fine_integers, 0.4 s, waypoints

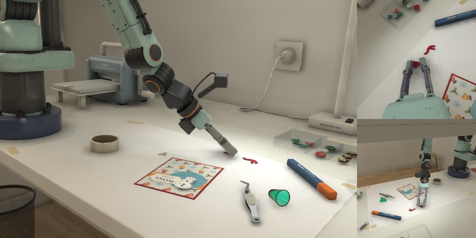R 433 218 19, 43 58 -69, 81 -59 0, 18. Camera 805 -359 250, -64 73 -25, 74 67 4
43302,21812,1931,-23190,-11817,-9903,1768

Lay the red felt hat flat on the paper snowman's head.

45033,12193,4775,-22127,-13201,-9291,1570
